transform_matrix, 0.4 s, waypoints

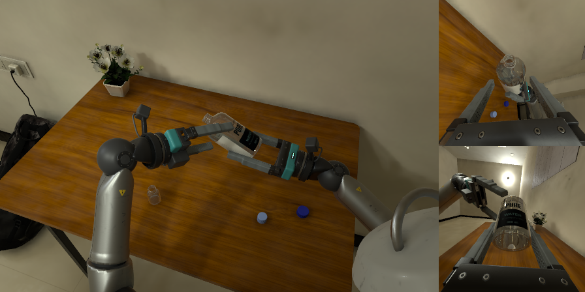R 426 340 918, 0 99 11, 100 0 0, 67. L 397 381 954, 76 -56 -33, 0 -51 86, 80. Camera -63 228 1458, 64 20 -74, 32 -95 1
right matrix: 0.000 1.000 0.000 0.426 -0.114 0.000 0.993 0.340 0.993 0.000 0.114 0.918; gripper: 0.067
left matrix: 0.645 0.002 0.764 0.397 0.659 -0.507 -0.555 0.381 0.386 0.862 -0.329 0.954; gripper: 0.080

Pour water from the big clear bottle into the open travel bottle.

right matrix: 0.002 1.000 0.005 0.415 -0.101 -0.004 0.995 0.344 0.995 -0.003 0.101 0.910; gripper: 0.059
left matrix: 0.667 -0.110 0.737 0.346 0.517 -0.645 -0.564 0.435 0.537 0.757 -0.373 0.945; gripper: 0.073
